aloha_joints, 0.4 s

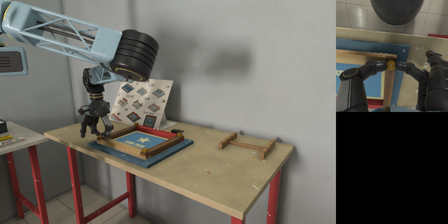R joints 43 104 63 133 61 -82 162, 429 154 49, 0 -1 -100, -40 92 -1, 17, tips 0 -24 157, 30 96 176, 0 17 160, -30 99 175. Torso joints 777. Camera 169 -948 433, 48 84 -25, 86 -50 -2
[0.747, 1.815, 1.104, 2.323, 1.070, -1.424, 2.832, 0.11, 0.000, -0.024, 0.157, 0.030, 0.096, 0.176, 0.000, 0.017, 0.160, -0.030, 0.099, 0.175, 0.777]

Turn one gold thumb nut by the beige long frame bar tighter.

[0.748, 1.807, 1.097, 2.323, 1.077, -1.411, 2.793, 0.13, 0.000, -0.025, 0.157, 0.030, 0.095, 0.176, 0.000, 0.018, 0.160, -0.030, 0.099, 0.175, 0.777]
